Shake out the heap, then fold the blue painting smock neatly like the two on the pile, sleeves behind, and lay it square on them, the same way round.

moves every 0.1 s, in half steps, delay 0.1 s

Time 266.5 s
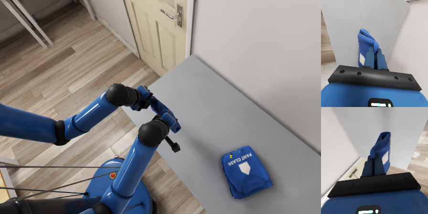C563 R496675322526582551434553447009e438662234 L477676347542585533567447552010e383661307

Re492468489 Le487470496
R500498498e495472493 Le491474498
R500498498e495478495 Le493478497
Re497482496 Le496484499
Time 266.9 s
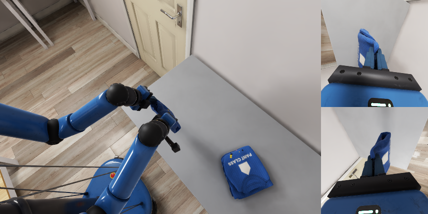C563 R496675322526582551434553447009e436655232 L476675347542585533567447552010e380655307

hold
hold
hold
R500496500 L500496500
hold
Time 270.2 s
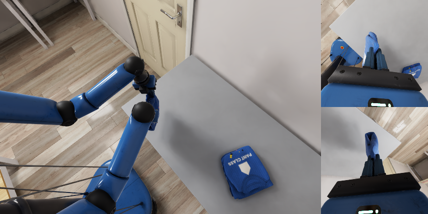C563 R468687332490594532402486512008e438650243 L472687363513599506598488487010e395644321

R476502511501518516500 L496502509502518510500
R476504511501518514500 L495502507502518510500
R477502510501514514500 L495502507501516508500
R485500507502508510500
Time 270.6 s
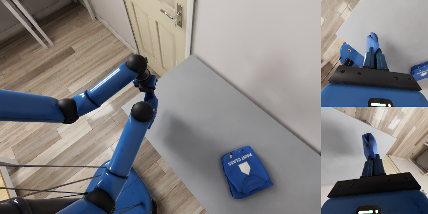C563 R463688334484592535407475525008e438650243 L470688365507600506597495474010e398643323

hold
hold
hold
hold
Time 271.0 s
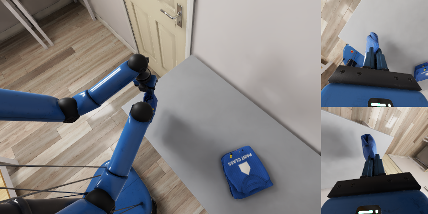C563 R461688335481591536409470528008e438650243 L470688366505600506596497471010e398642323

hold
R500498498 L498496498
hold
hold
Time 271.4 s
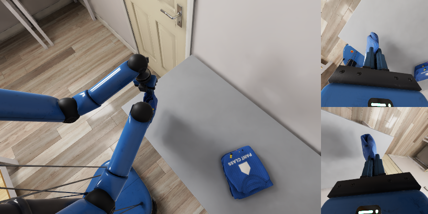C563 R461688335481591536409470528008e437650243 L470688365505600506596496471010e398643323

hold
hold
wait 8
R498498498
R496498499 L496500501 B500499500
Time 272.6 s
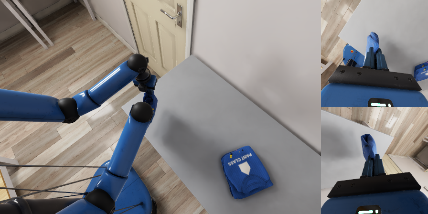C563 R461688335481591536409470528008e437650243 L470688365505600506596496471010e398643323

R494500501 L494500503 B501498500
R494500503 L494498503 B502497500
R492500503 L492498503 B502496500
R491500504 L491500504 B502494500
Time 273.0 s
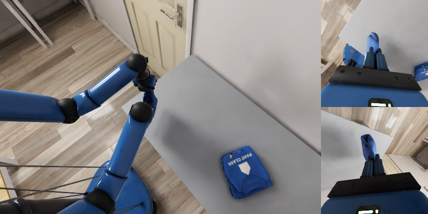C563 R460688335482591536409471528008e438650243 L470688365506600506596496471010e398643323

R489498504 L489500504 B503494500
R487498504 L487498504 B504493500
R485498507 L483498507 B504492500
R481500508 L481500509500502502500 B504491500
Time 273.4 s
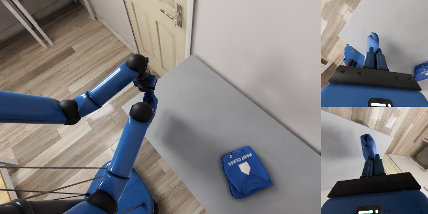C563 R461688335482591536409471528008e440650242 L470688365506600506596496471010e399644321

R481500508 L481500509 B504491500
R479498508 L481498509 B505490500
R477498510 L479498508 B506489500
R477498510 L477500508 B506489500
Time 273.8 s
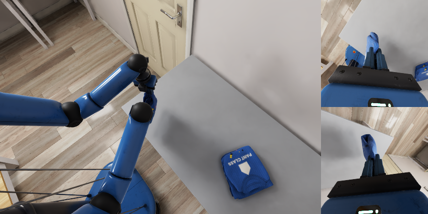C563 R460688335482591536409471528008e443650240 L470688365505600506596497471010e401645319

R477500510 L476500511 B506488500
R476500511 L474498513 B506487500
R474498511 L474498513 B506487500
R474498511 L474500511 B506487500
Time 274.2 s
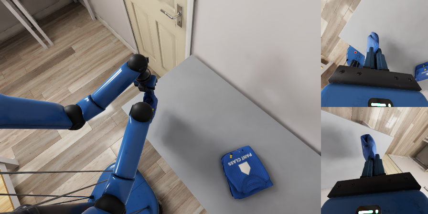C563 R461688335482591536409471528008e447650239 L470688365505600506596497471010e403646317

R472500511 L472500511 B507486500
R470500514 L472498513 B507485500
R470498514 L472498513 B507485499
R472498513 L470500514 B508485499
